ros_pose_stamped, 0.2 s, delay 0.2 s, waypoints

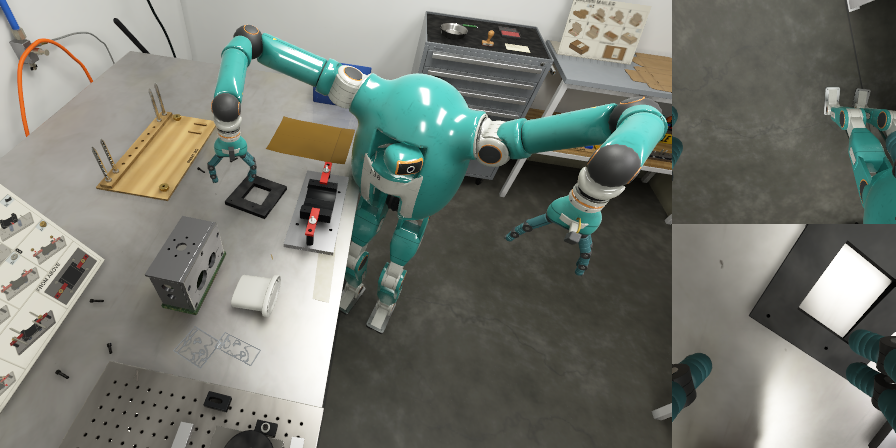R 409 -397 1019, 3 -3 -100, -71 70 -4, 87, tips 0 -55 146, 12 48 147, -12 48 147. L 352 435 1193, 1 0 -100, 0 -100 0, 126, tips 0 75 145, 12 -74 147, -12 -74 147. Base. Camera 1030 252 1804, -60 -28 -75, -50 86 8
right_pose: {position: {x: 0.4087, y: -0.3971, z: 1.0188}, orientation: {x: -0.386, y: 0.922, z: -0.018, w: 0.007}}
right_gripper: {position: 0.0865}
right_thumb: {thumb_x: 0.0000, thumb_y: -0.0553, thumb_z: 0.1457}
right_index: {index_x: 0.0115, index_y: 0.0484, index_z: 0.1468}
right_middle: {middle_x: -0.0115, middle_y: 0.0481, middle_z: 0.1467}
left_pose: {position: {x: 0.3520, y: 0.4355, z: 1.1930}, orientation: {x: -1.000, y: 0.000, z: -0.003, w: 0.002}}
left_gripper: {position: 0.1261}
left_thumb: {thumb_x: 0.0000, thumb_y: 0.0751, thumb_z: 0.1454}
left_index: {index_x: 0.0115, index_y: -0.0741, index_z: 0.1465}
left_middle: {middle_x: -0.0115, middle_y: -0.0741, middle_z: 0.1465}
base: {forward: 0.0000, left: 0.0000, turn_left: 0.000}

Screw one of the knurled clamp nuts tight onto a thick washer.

right_pose: {position: {x: 0.4236, y: -0.4348, z: 1.0118}, orientation: {x: -0.472, y: 0.881, z: -0.020, w: 0.005}}
right_gripper: {position: 0.0698}
right_thumb: {thumb_x: 0.0000, thumb_y: -0.0478, thumb_z: 0.1457}
right_index: {index_x: 0.0115, index_y: 0.0370, index_z: 0.1469}
right_middle: {middle_x: -0.0115, middle_y: 0.0362, middle_z: 0.1467}
left_pose: {position: {x: 0.3518, y: 0.4355, z: 1.1926}, orientation: {x: -1.000, y: 0.000, z: 0.000, w: 0.000}}
base: {forward: -0.0001, left: 0.0000, turn_left: 0.000}
